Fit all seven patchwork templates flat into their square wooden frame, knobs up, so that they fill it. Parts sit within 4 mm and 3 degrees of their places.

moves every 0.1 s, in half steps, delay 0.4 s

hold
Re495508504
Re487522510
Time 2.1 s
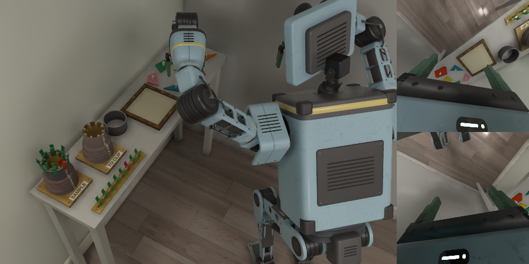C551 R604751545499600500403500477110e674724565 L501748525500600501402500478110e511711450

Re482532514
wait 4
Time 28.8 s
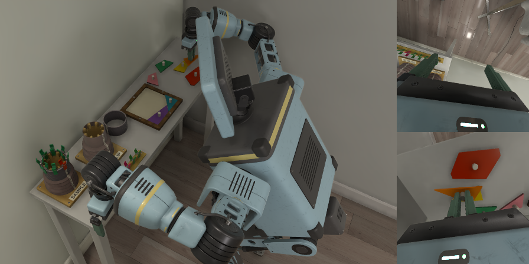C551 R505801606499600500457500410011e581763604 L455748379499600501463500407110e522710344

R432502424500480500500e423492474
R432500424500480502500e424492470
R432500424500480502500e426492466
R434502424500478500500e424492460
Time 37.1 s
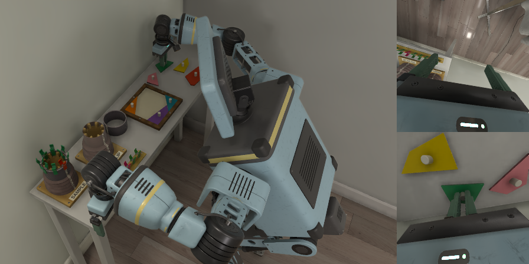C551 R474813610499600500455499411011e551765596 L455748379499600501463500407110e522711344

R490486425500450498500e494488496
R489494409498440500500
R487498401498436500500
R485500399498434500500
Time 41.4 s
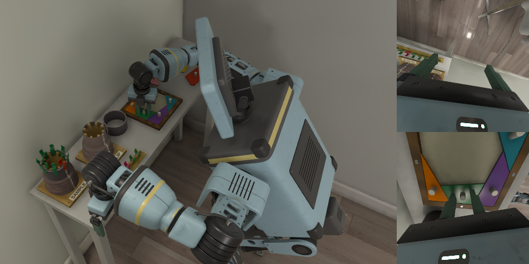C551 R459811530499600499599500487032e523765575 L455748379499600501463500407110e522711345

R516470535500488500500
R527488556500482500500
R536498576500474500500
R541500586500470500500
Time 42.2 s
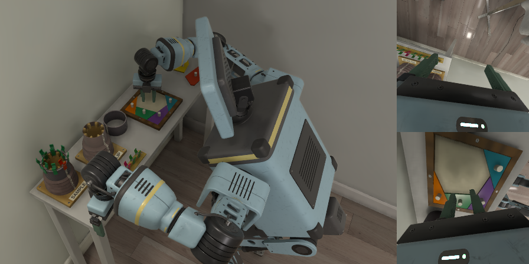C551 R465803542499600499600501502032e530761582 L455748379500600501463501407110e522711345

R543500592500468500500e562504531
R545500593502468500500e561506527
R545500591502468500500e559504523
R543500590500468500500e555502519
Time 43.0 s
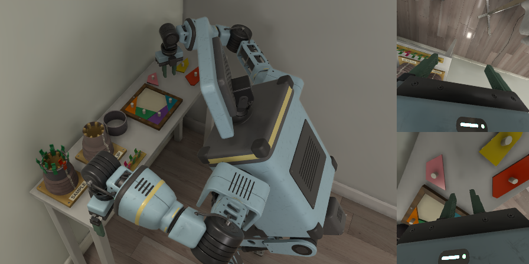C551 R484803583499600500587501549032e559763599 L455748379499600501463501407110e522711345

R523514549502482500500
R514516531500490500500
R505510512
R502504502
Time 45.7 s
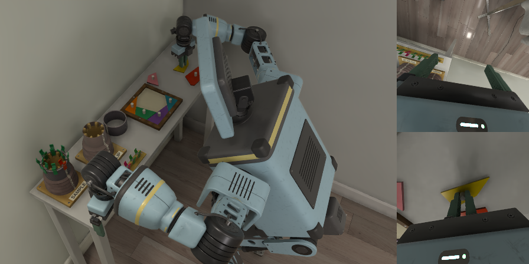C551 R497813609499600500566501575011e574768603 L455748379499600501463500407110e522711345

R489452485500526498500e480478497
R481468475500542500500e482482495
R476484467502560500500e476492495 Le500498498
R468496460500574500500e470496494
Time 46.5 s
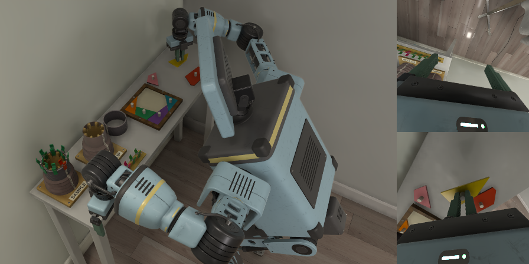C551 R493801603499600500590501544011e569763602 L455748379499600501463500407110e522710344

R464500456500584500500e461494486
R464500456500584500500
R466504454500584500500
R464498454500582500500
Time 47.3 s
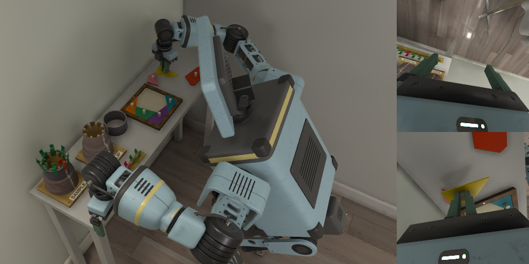C551 R477801583499600500569501427011e553762597 L455748379500600501463500407110e522711344

R464498456500584500500
R466500456500584500500
R466500456500582502500
R466500456500578502500e467494474
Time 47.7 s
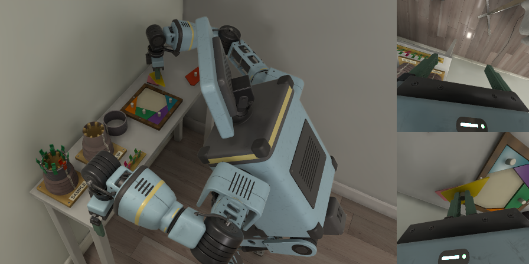C551 R469801573499600500512500401011e545761593 L455748379499600501463500407110e522711344

R472504462500568500500e467490474
R479508473500554500500e475498481
R487522483500534500500
R492532492500518500500
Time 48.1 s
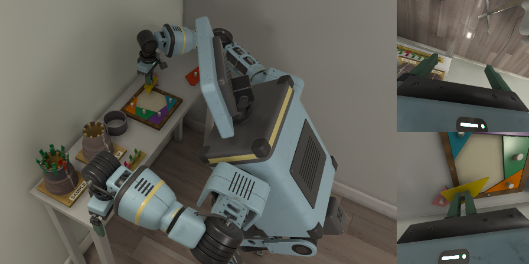C551 R462801563499600500452499413011e536760587 L455748379499600501463500407110e522711344

R498530498
R500522500
hold
R500502500
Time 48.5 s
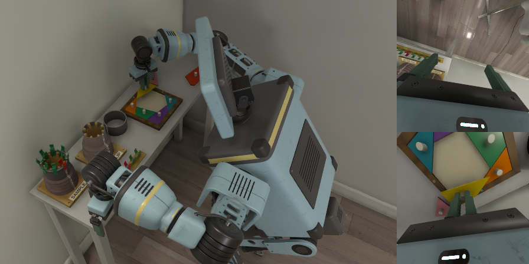C551 R458804558500600500425499434011e531760583 L455748379499600501463500407110e522711344

hold
hold
R502504500
R502508500
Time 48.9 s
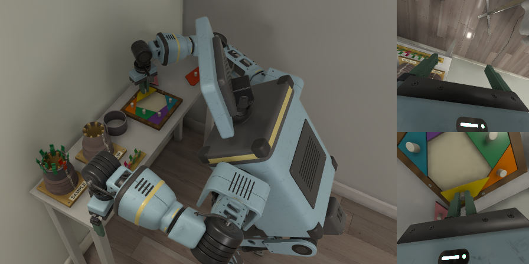C551 R458808558500600500424499435011e531763583 L455748379499600501463500407110e522711344

R500510500
R500510500
R500510502
R500508504
R498504504
R498502502
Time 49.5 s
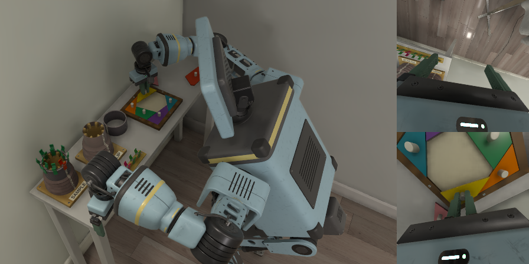C551 R458809558499600500424499435011e531764583 L455748379499600501463500407110e522711344

hold
hold
R500500502500500500521
hold
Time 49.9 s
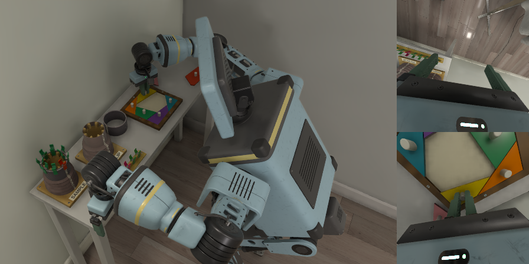C551 R458811559500600500424499435011e531764583 L455748379499600501463500407110e522711344

hold
hold
hold
R500490498
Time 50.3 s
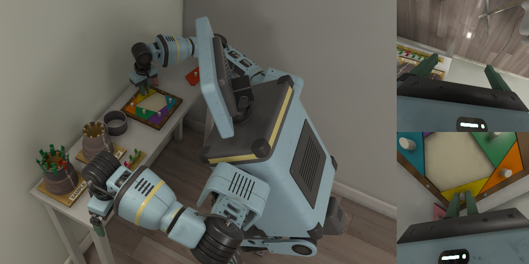C551 R458811559500600500424500435023e531764583 L455748379499600501463500407110e522711344

R500478500
R504464504500494500500
R507460512500488500500
R514470529500474500500
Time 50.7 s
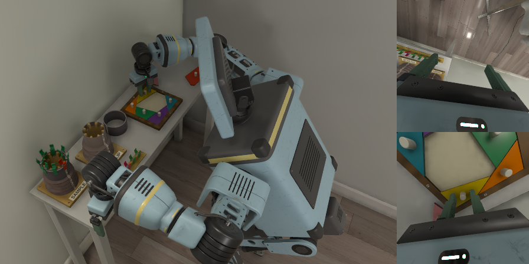C551 R458811559500600500424500435032e531764583 L455748379499600501463500407110e522711344

R521488547500458500500
R522498565500444500500e535494526
R520502575500438500500
R514506575500440500500
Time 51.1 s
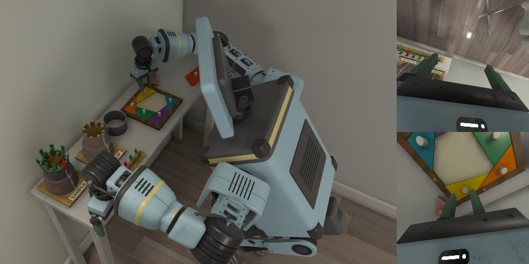C551 R459804561499600500428499430032e531762583 L455748379499600501463501407110e522711344

R510514567500446500500
R505516550500462500500
R500516530500478500500
R499510514502488500500
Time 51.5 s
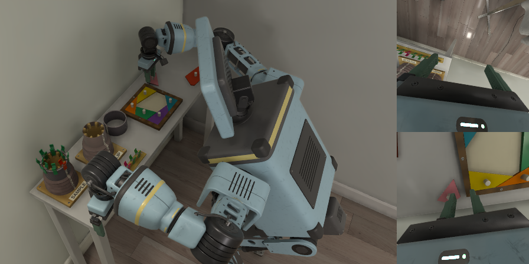C551 R463803575499600500463500407032e538761588 L455748379499600501463501407110e522711344

hold
R500500500500500500500
hold
R500502500
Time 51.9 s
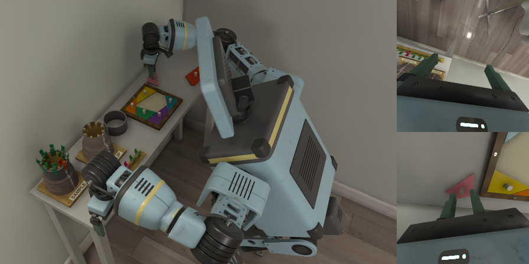C551 R464806585499600500488499401032e541763590 L455748379499600501463500407110e522711344

R500510500
R500518498
R500524498
R500526500
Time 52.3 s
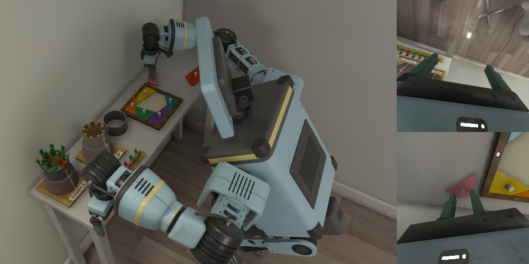C551 R464807585499600500488500401032e541763590 L455748379499600501463500407110e522711344

R500520502
R500512500
R500508500
hold
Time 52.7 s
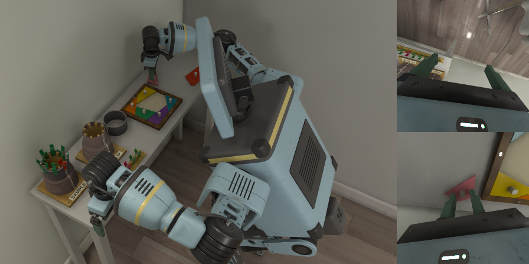C551 R464811585499600500488500401032e541765591 L455748379499600501463500407110e522711344

R500500500
R500500500500500500468
hold
R500500500
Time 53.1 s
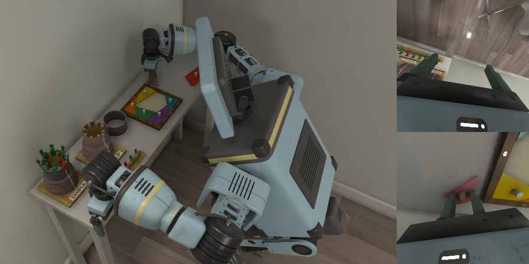C551 R464813585499600500488500401032e541766591 L455748379499600501463500407110e522711344

hold
hold
hold
hold
hold
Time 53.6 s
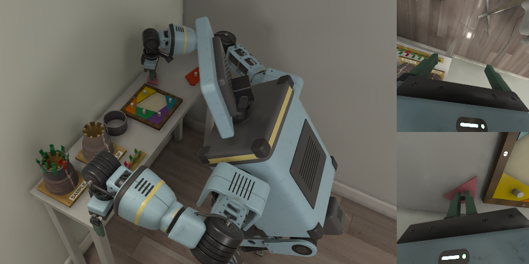C551 R464813585499600500488500401011e541766591 L455748379499600501463500407110e522711344

R500488500
R500476498500502500500
R500458496500504500500e498474498
R500446494500510500500
R503452486500526500500
R505470478500544500500
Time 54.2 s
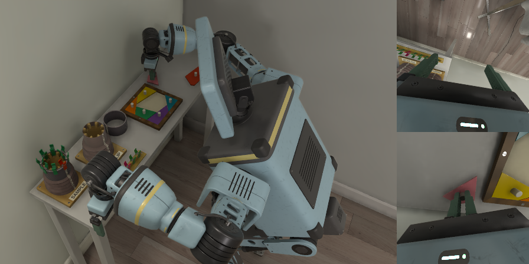C551 R464812585499600500488500401011e541766591 L455748379499600501463500407110e522711344

R508486468500560500500
R510496462500572500500
R512500459500580500500e504496502
R510500457498582500500e506496502
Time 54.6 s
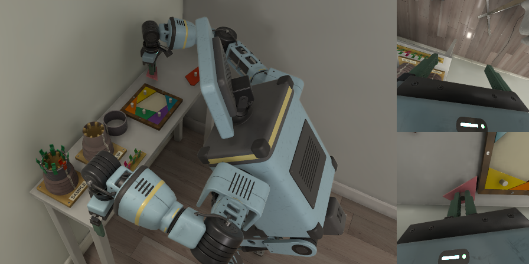C551 R464802583499600500474500404011e541761590 L455748379499600501463500407110e522711344

R510500457498582500500e500498500
R510502459500582500500e502496500
R510500457500582500500
R510500457500582500500
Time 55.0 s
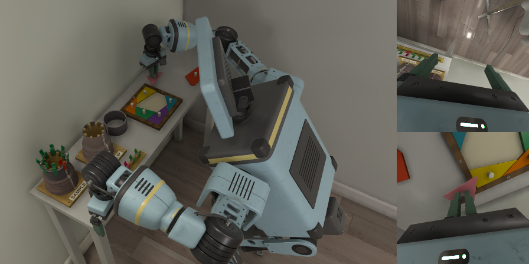C551 R467801574499600500427499432011e541760591 L455748379499600501463500407110e522711344

R510500457500582500500
R510500459498578500500
R510504466498566500500
R507510474500552500500e498494498
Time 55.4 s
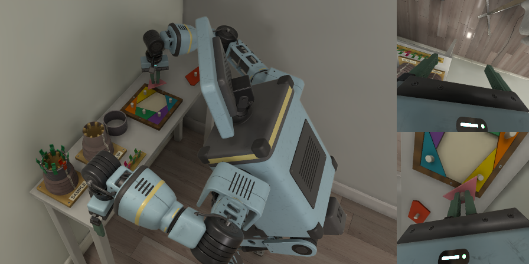C551 R469801565499600500401499488011e541759590 L455748379499600501463500407110e522711344

R503522482500534500500
R501530490500518500500
R500532498
R500522500
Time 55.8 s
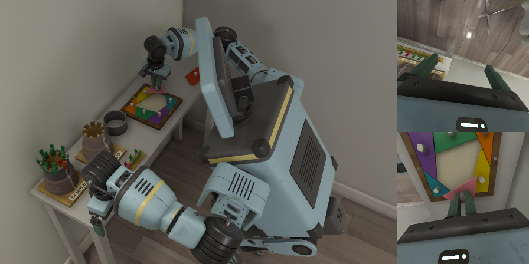C551 R471802556499600500408499540011e540760590 L455748379499600501463500407110e522711344

R502510500
hold
hold
R500504502
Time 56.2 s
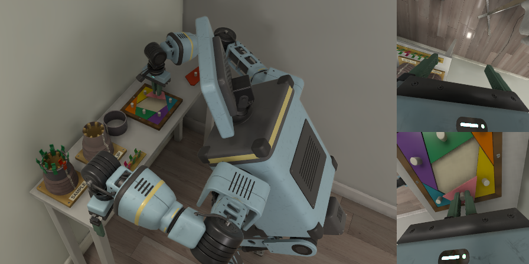C551 R472808555499600500414500551011e540761590 L455748379500600501463500407110e522711344

R500508502500500502500
R502510502
R500510502
R500508502
R500506504
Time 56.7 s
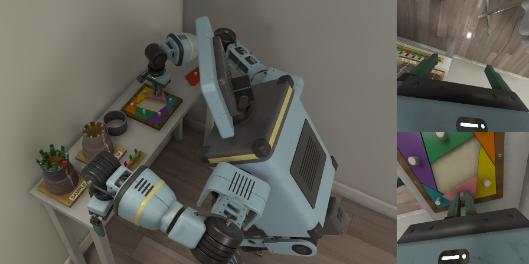C551 R472809555499600500414500551011e540762590 L455748379499600501463500407110e522711344

R502506504
hold
R500502502
hold
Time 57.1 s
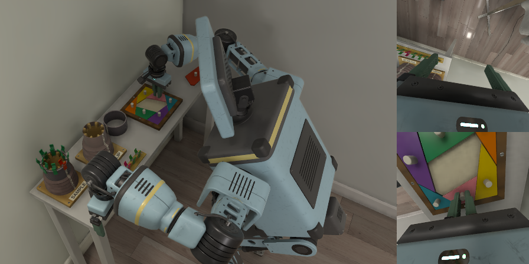C551 R472811555498600500414499551011e541763591 L455748379499600501463500407110e522711344

hold
R500502502502500500521
hold
R500500500500500500500
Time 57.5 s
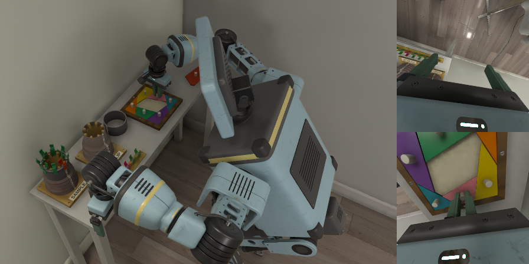C551 R472811555498600499414499551011e541764591 L455748379499600501463500407110e522711344

hold
R500494500
R500484500
R504472502
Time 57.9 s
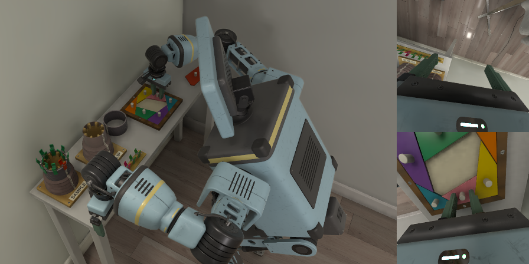C551 R472812556499600500414499551032e541764591 L455748379499600501463500407110e522711344

R508460506
R519462519
R536478534
R553492549
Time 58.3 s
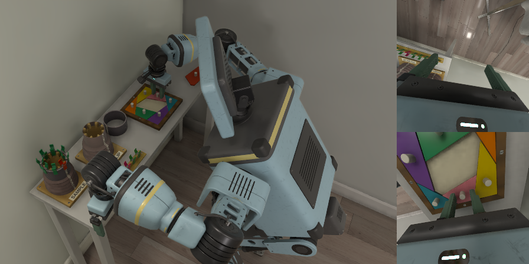C551 R472810556499600500414499551032e541763591 L455748379499600501463500407110e522711344

R569498562e576502536
R574500570500502500500e586500535
R576500570e592506531
R578500570e589504523
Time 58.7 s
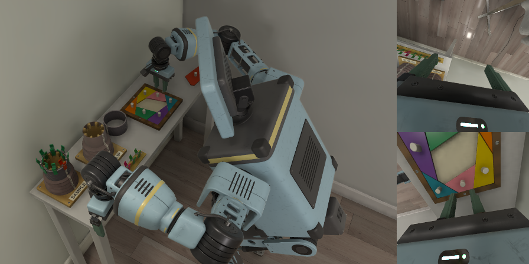C551 R477803560499600500414499551032e546761593 L455748379500600501463501407110e522711344

R578500572
R572504568
R565512560500502498500
R550514545
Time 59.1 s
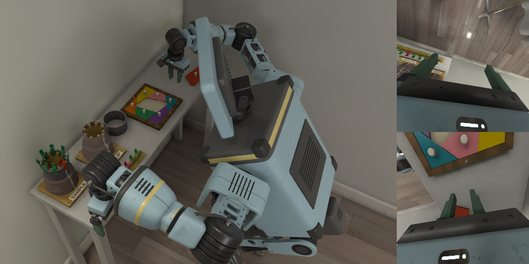C551 R492803575498600500415498552032e565762601 L455748379499600501463501407110e522711344

R532518530
R517514517
R506506506
hold
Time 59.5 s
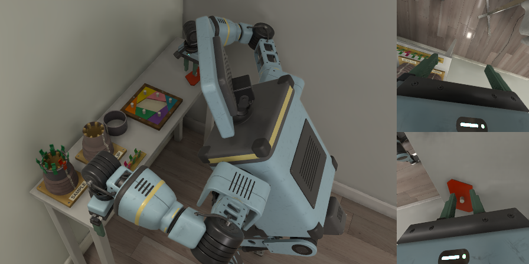C551 R508804589498600500415498553032e583764604 L455748379500600501463501407110e522711344

hold
R500510500
R502520500
R502526500
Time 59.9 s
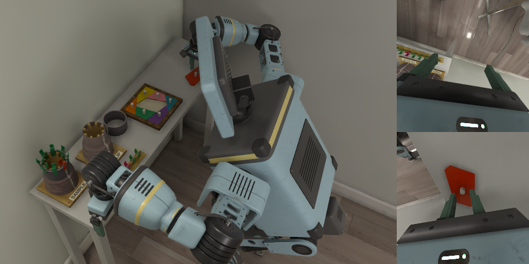C551 R513807594499600500415499553032e589765604 L455748379499600501463501407110e522711344

R500526500
R500520500
R500514500
hold
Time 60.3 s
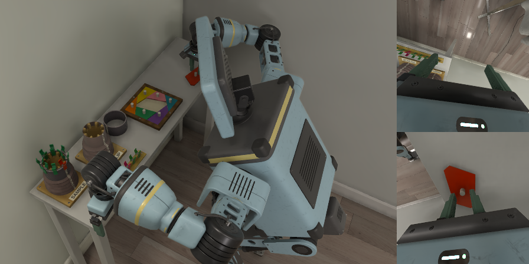C551 R513809594499600501415499553032e589765604 L455748379499600501463500407110e522711344

hold
R500500498500500500468
hold
R500500500
